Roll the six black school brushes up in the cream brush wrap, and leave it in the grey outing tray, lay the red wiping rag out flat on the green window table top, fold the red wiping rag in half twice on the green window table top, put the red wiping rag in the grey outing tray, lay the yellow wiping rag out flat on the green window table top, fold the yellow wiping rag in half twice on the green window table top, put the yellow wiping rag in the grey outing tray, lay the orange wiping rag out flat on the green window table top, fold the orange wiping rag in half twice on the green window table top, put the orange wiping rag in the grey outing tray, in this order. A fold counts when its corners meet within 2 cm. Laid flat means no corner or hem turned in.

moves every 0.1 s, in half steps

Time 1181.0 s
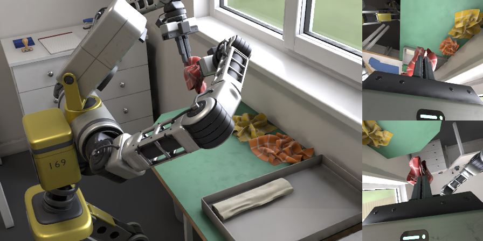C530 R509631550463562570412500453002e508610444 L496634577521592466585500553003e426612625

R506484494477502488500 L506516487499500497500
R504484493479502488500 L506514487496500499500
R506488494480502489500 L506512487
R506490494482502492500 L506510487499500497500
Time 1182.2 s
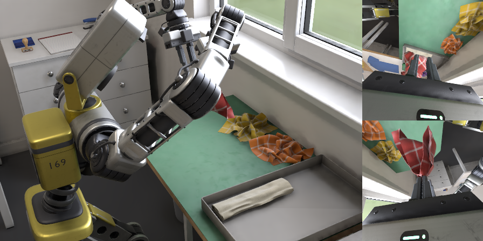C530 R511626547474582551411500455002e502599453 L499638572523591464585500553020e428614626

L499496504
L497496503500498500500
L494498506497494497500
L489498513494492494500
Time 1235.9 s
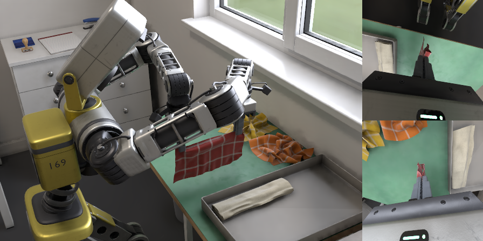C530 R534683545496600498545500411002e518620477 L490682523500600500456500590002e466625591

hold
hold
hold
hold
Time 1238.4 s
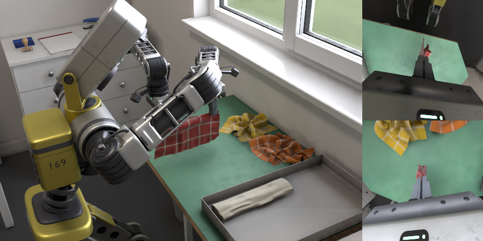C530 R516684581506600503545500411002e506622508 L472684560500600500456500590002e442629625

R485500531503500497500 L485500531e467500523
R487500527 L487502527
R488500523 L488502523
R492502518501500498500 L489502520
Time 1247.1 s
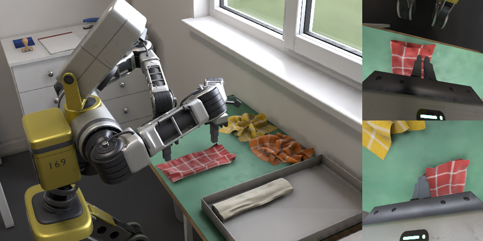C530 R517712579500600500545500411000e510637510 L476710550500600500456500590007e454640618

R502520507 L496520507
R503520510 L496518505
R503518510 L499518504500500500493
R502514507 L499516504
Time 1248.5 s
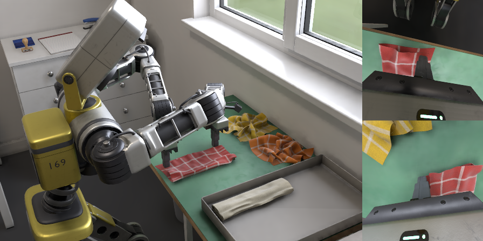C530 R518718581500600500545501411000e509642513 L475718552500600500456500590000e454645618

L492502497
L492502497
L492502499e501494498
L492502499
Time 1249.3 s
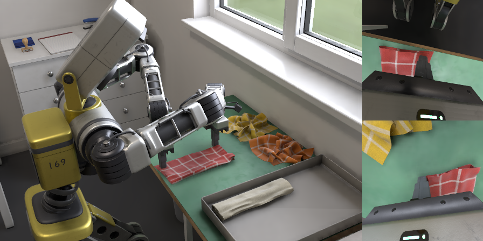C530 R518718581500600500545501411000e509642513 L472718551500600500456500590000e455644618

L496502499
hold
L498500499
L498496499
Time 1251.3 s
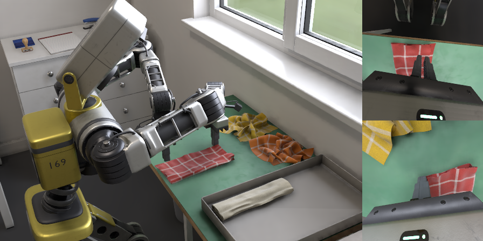C530 R518716582500600500543501410000e509641513 L475709550501600499470501595010e454640618

R501482498500518500507 L494494511501526498500
R503484492499524502500 L494492513499526497503
R502484488501528503504 L494492513499526497500
R501484485501530503507 L495492515499526497503
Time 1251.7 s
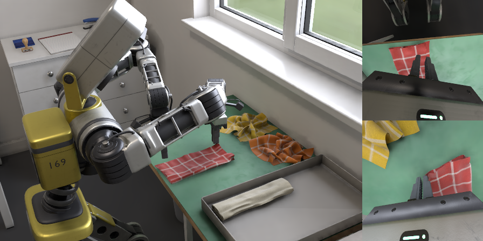C530 R518713580499600501526501403011e510638511 L474707552503600499488502599016e451640621

R502482482501530503500e506474481 L497492516501528498500
R501482479501530503504 L498492518500526500503e483492513
R498480476501530503500 L500492519498526499500
R497482472499530504504 L502492520499526497504
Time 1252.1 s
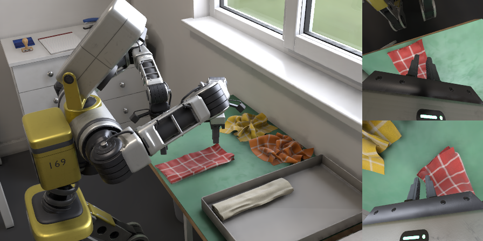C530 R518709575497600502504503400019e512632507 L474705556503600497508503600023e447639624

R498484470499528504500 L504494520499526497500
R495486466501528503503 L507494522501526498503
R493488466501530503500 L510496520501526498500
R491488463501530503504 L513496519499526497503
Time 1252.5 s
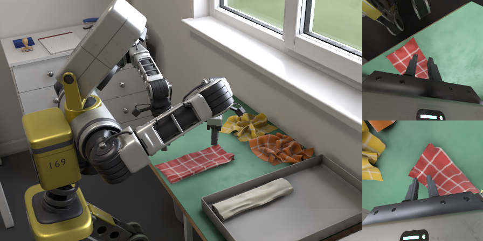C530 R517706568496600504482503402026e514627500 L475704561504600496528502596029e443639627

R490492463499530502500 L514498520499526497500
R490494461501528503504 L515500518499526497503
R488496460501528504500 L518500515501526498500
R488496460501530504503 L519500513501526498504
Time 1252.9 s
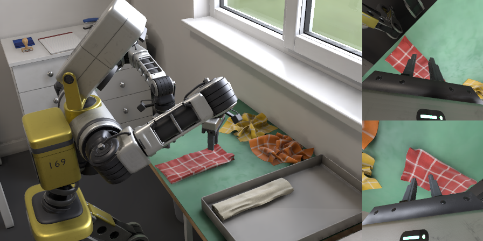C530 R515705560495600505461503408033e515622491 L479704564505600495546502589036e440640629

R488498462499530502500 L520502511499526497500
R487500464499528502504 L520504511499526497503
R489502465501528504500 L518504510499526497500
R489502465501530504504 L518502508501526498503
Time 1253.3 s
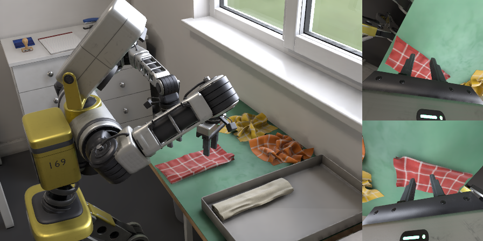C530 R512705552494600507442502418041e515618485 L483705567505600492562503578042e439642630

R488504466501530503500 L518502508501526498500
R487504470499528502504 L516502508499526497504e501500498
R489504471499528502500 L514504507499526497500e497496501
R490502473501530503503 L515502505499526497503e500500500
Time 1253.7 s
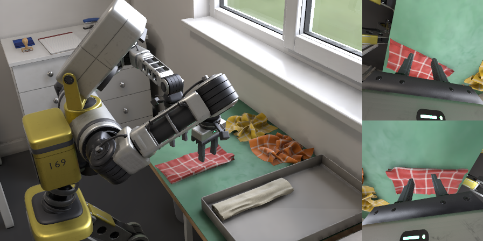C530 R510706545494599509426502433048e514614479 L486705568505599491576502565049e440642630

R491502476501530503500 L514502503499526497500
R491504478501528504504 L511504504499526497503
R492504480501528504500 L511504504499526497500
R494504485501528503500 L509502503501524498500
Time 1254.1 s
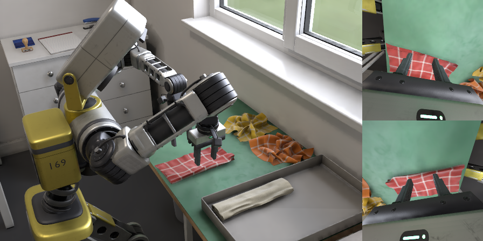C530 R508706541494599511413500451052e513612475 L489706569505599489587501549052e440644630

R497502490499518502500 L506500502501516498500
L502500501
hold
hold
R497506503 L501506496
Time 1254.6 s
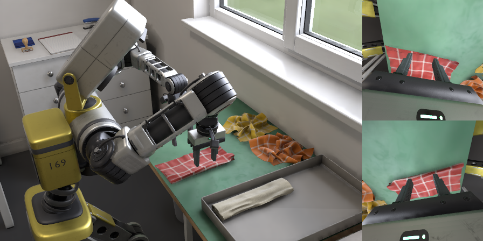C530 R508706540494599511411500455052e513611475 L489706569505599489590500544052e440644630

R496512505 L504512493
R494516506499500497500 L510518491
R494518506 L513520487502500501500
R491522508 L511522485
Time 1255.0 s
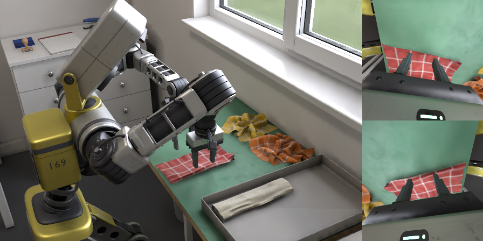C530 R506709541495599511411500455052e513611478 L491709567505599490590500544052e443645628

R493524508 L513524486
R493524508 L513522487
R494520506498500499500 L511520487502500501500
R494516506 L508518488
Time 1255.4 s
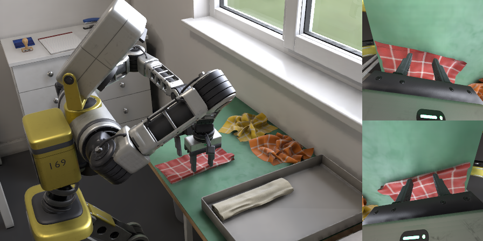C530 R505714543495599510411500455052e513613483 L493714564504599490590500544052e447648625

R496514507 L507516492
R499512504 L505512498
R500512500 L503510499
R500510500 L500510500
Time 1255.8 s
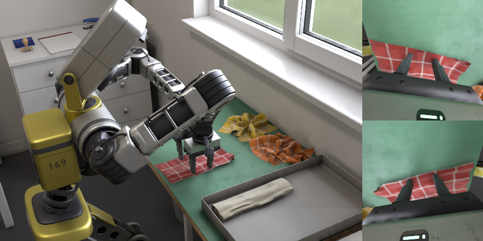C530 R504717544495599510411500455052e513614485 L495717563504599491590500544052e449649624

R500510500 L498510499
L500506500
hold
R500506500500500500490 L500504500500500500490
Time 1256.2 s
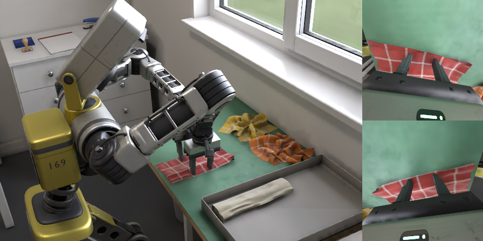C530 R504718544495599510411500455052e513615485 L495718563505599491590500544052e449650624

R500506500500500500490 L500504500500500500490
hold
hold
R500506500500500500493 L500504500499500502493
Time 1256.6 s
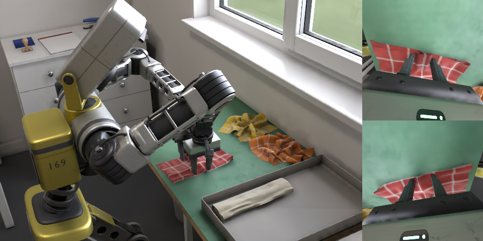C530 R504718544495599510411500455042e513615485 L495718563505599491590500544042e449650624

hold
hold
hold
R501506498500500500490 L498504499500500500491
R501506498500500500490
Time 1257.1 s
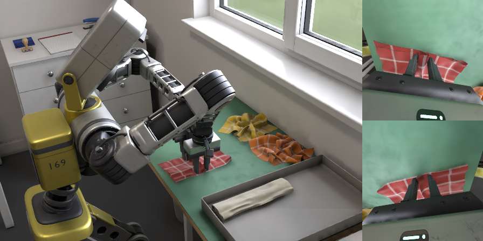C530 R504718544495599510411500455026e513615485 L494718563504599491590500544026e449650624

hold
hold
R500506500500500500493 L500504500500500500493
hold
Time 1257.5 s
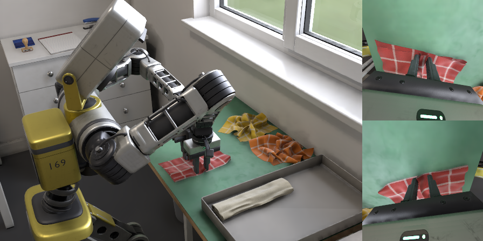C530 R504718544495599510411500455026e513615485 L494718563505599491590500544020e449650624

hold
R501506498500500500504
hold
hold
R500506500500500500490 L500504500500500500490
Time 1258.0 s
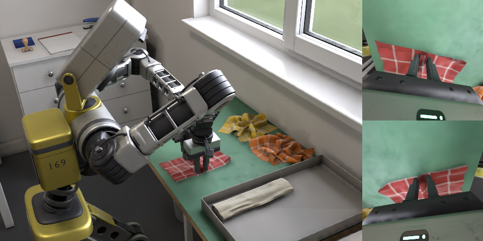C530 R504718544495599510411500455020e513615485 L494718563505599491590500544020e449650624

R500506500500500500490 L500504500500500500490
hold
hold
R501506498500500500494 L499504502499500502495
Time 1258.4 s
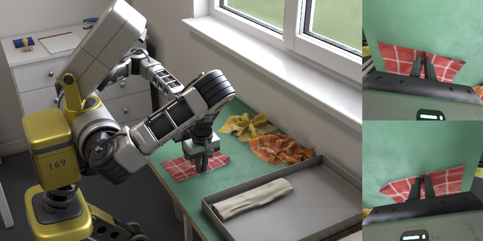C530 R504718544495599510411500455012e513615485 L494718563505600491590500544009e449650624

R501506498500500500494 L499504502499500502495
R501506498500500500495
hold
hold
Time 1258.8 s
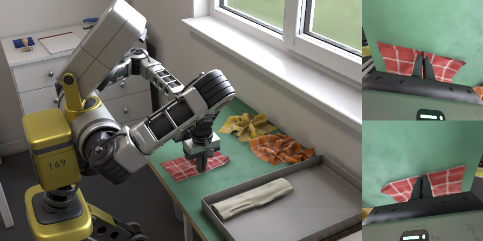C530 R504718544496599510411501455004e513615485 L494718563504599491590500544005e449650624

L500504500500500500490
hold
R499506497497500501490
hold
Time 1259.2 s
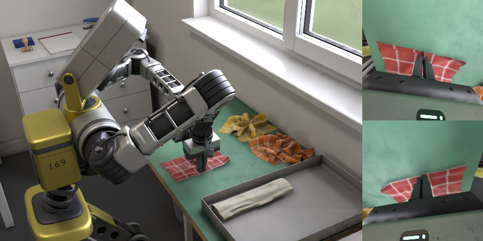C530 R504718544496599510411500455003e513615485 L495718563505599491590500544005e449650624

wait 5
R501500498 L499498502
R501492498 L499492502
R501482498502500501500 L499482502498500499500
R499474497 L500474500e494480504
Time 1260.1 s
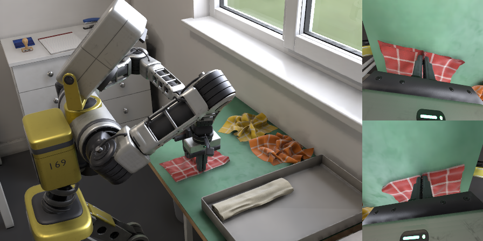C530 R504716544495599510411500455003e513614484 L494716563505599490590500544005e448649624

R501468498 L500468500
R501464498 L500464500
R500460500 L499462502
R500458500 L499458502
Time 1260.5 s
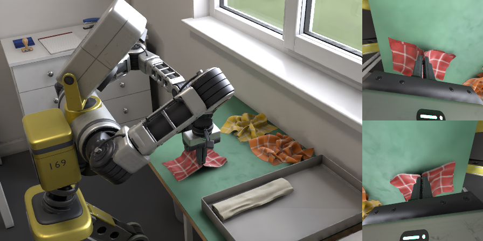C530 R504708544495599511411500455003e512611480 L495708563505599490590500544005e447645625

R501458498 L500458500
R501458498 L500456500
R500458500501500503500 L499458502498500499500
R500458500 L499458502
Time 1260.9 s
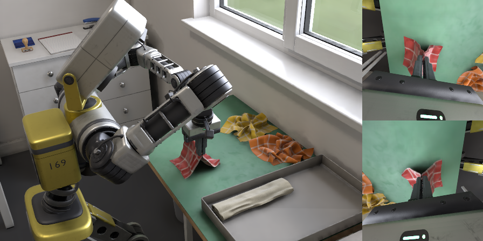C530 R504699544494599511411500455003e510607476 L494699563505599489590500544005e446641625

R500460500 L500460500
R501462498 L500462500
R503466499 L500466500
R502470501 L500470500e496480499
